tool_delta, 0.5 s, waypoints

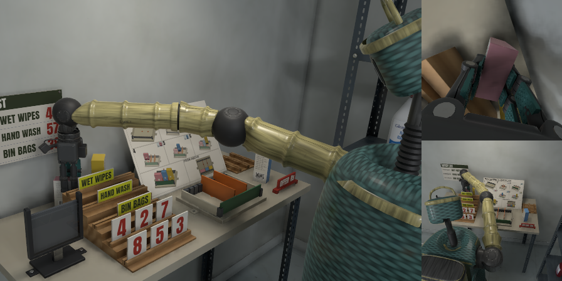R -394 576 1157, 0 100 1, -10 -1 99, 34. Base. Camera 659, 2 33 94, 100 -7 0

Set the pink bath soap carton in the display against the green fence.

R500500475500500500493 B500500500
